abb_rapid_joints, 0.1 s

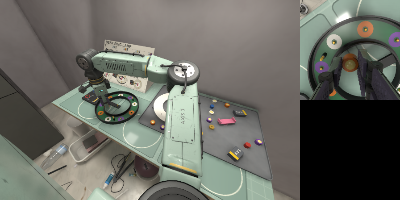R joints -11 108 -89 93 108 -91 137, 500 454 85, 0 -1 -100, 55 84 -1, 24. Torso joints 586. Base. Head 28 43. Camera 229 40 521, 64 35 -68, 47 -88 0
MoveAbsJ [-10.9,108.1,-88.5,93.0,108.2,-91.0,137.2], vmax, fine, tool0;
g_MoveTo 23.8;
Set_torso [586.2];
Set_base [0.0,0.0,0.0];
Set_head [28.3,43.0];

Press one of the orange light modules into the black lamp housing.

MoveAbsJ [-17.9,107.6,-90.8,86.6,107.4,-90.1,140.8], vmax, fine, tool0;
g_MoveTo 14.5;
Set_base [-0.1,0.0,0.0];
